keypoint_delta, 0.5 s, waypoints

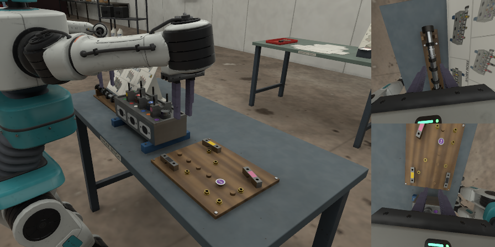R -5 348 806, 0 100 0, -80 0 -60, 34. L -389 419 1329, 0 100 0, 80 0 60, 45. Base. Camera 504, 0 43 90, 100 -1 0

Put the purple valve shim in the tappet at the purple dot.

R600586354501500498501499498 L500500500500500500500500500 B500500500
